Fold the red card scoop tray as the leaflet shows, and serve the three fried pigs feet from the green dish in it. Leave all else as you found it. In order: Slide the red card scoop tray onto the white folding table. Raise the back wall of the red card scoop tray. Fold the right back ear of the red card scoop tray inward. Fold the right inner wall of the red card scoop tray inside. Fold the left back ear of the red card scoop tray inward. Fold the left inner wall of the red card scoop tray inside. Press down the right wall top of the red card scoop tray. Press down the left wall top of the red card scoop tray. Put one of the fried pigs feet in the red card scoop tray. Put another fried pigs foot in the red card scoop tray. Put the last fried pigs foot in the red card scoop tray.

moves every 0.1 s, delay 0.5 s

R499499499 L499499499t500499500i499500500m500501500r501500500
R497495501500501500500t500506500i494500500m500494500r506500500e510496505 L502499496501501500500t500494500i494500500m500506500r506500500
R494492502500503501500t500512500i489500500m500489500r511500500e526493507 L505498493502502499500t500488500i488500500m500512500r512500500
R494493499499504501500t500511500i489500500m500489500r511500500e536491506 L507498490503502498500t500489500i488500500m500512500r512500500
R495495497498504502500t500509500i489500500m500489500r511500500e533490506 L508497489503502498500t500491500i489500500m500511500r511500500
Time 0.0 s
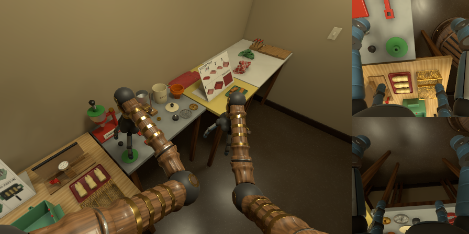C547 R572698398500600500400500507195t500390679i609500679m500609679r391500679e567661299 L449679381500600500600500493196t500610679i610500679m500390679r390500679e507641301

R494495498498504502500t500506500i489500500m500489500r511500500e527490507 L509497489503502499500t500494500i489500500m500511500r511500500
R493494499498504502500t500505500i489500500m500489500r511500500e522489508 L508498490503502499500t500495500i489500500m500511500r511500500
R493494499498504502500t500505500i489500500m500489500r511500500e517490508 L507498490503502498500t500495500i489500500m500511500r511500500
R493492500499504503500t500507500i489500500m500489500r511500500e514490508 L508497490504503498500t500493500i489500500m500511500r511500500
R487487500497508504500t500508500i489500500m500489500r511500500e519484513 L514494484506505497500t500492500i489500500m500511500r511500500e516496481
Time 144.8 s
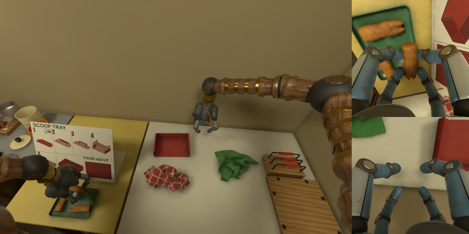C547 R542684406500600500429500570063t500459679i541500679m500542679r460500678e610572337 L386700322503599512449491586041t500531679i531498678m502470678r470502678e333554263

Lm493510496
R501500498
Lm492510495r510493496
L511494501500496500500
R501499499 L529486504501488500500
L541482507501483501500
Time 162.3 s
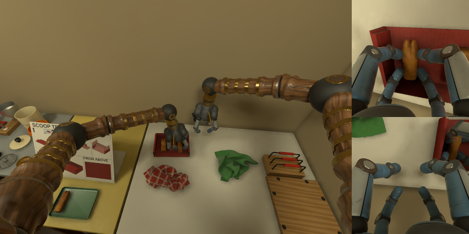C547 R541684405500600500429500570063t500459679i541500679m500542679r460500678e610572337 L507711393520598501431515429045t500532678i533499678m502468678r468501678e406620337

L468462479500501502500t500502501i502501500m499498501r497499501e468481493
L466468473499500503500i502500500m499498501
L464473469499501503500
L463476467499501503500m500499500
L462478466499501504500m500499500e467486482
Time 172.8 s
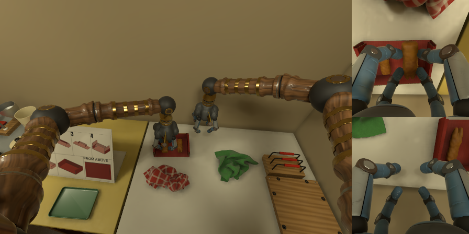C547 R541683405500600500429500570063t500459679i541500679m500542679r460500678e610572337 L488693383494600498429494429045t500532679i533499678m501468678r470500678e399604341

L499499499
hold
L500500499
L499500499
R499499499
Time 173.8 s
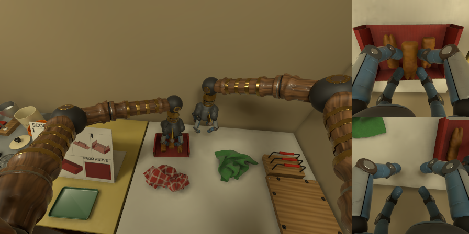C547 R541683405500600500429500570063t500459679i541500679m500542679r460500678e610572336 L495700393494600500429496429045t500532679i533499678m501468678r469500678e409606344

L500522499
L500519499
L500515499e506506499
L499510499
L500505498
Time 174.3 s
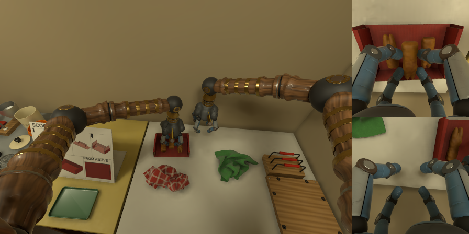C547 R541683405500600500429500570063t500459679i541500679m500542679r460500678e610572337 L495701393495600500429496429045t500532679i533499678m501468678r469500678e409607344

hold
hold
Lt500495498i494504498m498506498r505497498
L500501498t500499500i500500501m500501500r501500500
L500500498t500501500i501500500m500499500r499500500
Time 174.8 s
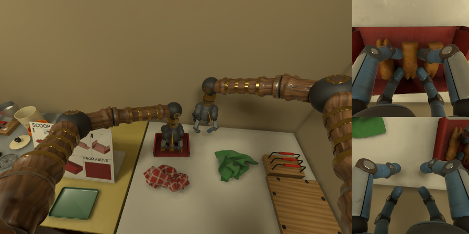C547 R541683405500600500429500570063t500459679i541500679m500542679r460500678e610572337 L495711393495600500429496429045t500532679i533500678m501468678r469501678e411611343

L501498498t500502500i502500500m500498500r498500500
L502487498i501501499
L502473499r499499500
L500461499i500501500r498499500e496481506
L496455499m499499500r498499500e493477506
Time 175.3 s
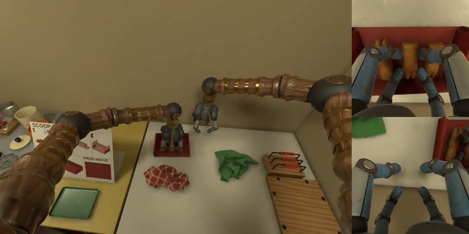C547 R541684405500600500429500570063t500459679i541500679m500542679r460500678e610572337 L495711393495600500429497429047t500533679i534499679m501467679r469501679e411612343

L488455502500499500500t500501500r498499500e487478503
L480458505500499499500e482480500
L471464508499500498500r499500500e476483496
L465469510499500497500m500499500e473486493
L460476512499500497500e472489490
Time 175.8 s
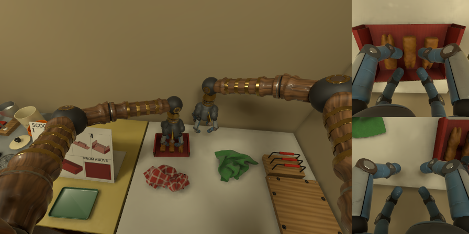C547 R541683405500600500429500570063t500459679i541500679m500542679r460500678e610572337 L495698393495600501429497429050t500535679i535500678m501466678r466501679e409607344

L460481512
L475489508500500499500
L492497502
Li501500501
hold
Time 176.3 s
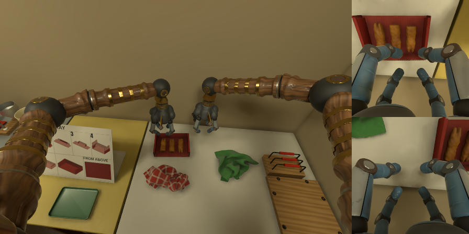C547 R541683405500600500429500570063t500459679i541500679m500542679r460500678e610572337 L481678397498600501430499429052t500536679i535500678m500465678r465500679e396596342

hold
hold
L500499498
R500498498
L500499498
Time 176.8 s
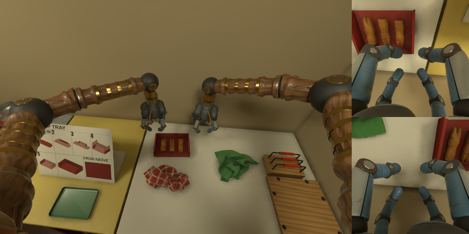C547 R541684405500600500429500570063t500459679i541500679m500542679r460500678e610572337 L473675400500600500429500429052t500536679i536500679m500464679r465500679e388594339

hold
hold
hold
hold
hold
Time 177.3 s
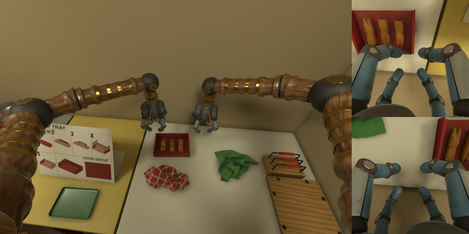C547 R541683405500600500429500570063t500459679i541500679m500542679r460500678e610572337 L473675400500600500429500429052t500536679i536500679m500464679r465500679e388594339

hold
hold
hold
hold
hold
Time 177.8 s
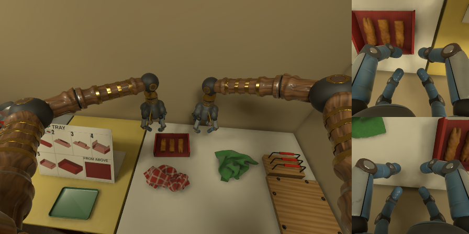C547 R541683405500600500429500570063t500459679i541500679m500542679r460500678e610572337 L473675400500600500429500429052t500536679i536500679m500464679r465500679e388594339

hold
hold
hold
hold
hold
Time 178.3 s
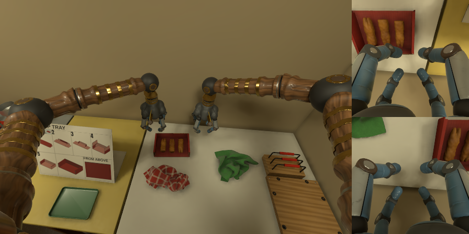C547 R541683405500600500429500570063t500459679i541500679m500542679r460500678e610572337 L473675400500600500429500429052t500536679i536500679m500464679r465500679e388594339

done
